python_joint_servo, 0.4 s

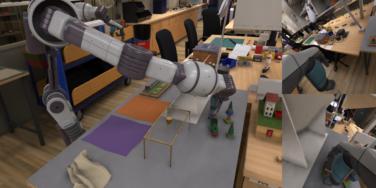R joints 66 63 -79 58 126 -50 -55, 691 -588 885, -10 15 -98, 85 53 0, 66, tips 21 15 153, 33 101 155, 9 102 155. L joints 77 88 -74 130 60 -61 49, 522 403 1128, 0 0 -100, -100 0 0, 35, tips 21 -20 153, 21 -96 155, 9 -54 93. Torso joints 569. Base. Camera -97 -1350 1506, 38 82 -44, 90 -44 -3
right.servo_j([1.155, 1.103, -1.380, 1.013, 2.204, -0.873, -0.964])
right.gripper.move(0.066)
right.move_thumb(0.021, 0.015, 0.153)
right.move_index(0.033, 0.101, 0.155)
right.move_middle(0.009, 0.102, 0.155)
left.servo_j([1.338, 1.540, -1.291, 2.264, 1.042, -1.065, 0.860])
left.gripper.move(0.035)
left.move_thumb(0.021, -0.020, 0.153)
left.move_index(0.021, -0.096, 0.155)
left.move_middle(0.009, -0.054, 0.093)
torso.move(0.569)
base.move(0.000, 0.000, 0.000)

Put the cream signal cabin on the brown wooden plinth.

right.servo_j([1.157, 1.103, -1.381, 1.016, 2.201, -0.873, -0.963])
right.gripper.move(0.058)
right.move_thumb(0.021, 0.019, 0.153)
right.move_index(0.033, 0.096, 0.155)
right.move_middle(0.009, 0.097, 0.155)
left.move_index(0.022, -0.096, 0.155)
left.move_middle(0.009, -0.055, 0.092)
